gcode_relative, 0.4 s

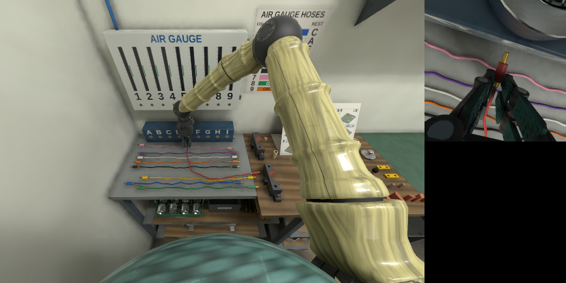R 794 2 923, 1 -1 -100, -18 -98 0, 13. Base. Camera 130 -16 1564, 70 -14 -70, -19 -98 0

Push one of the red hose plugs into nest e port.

G91 G1 X11.2 Y-2.1 Z-2.7 A0.0 B0.0 C0.0 S0.4
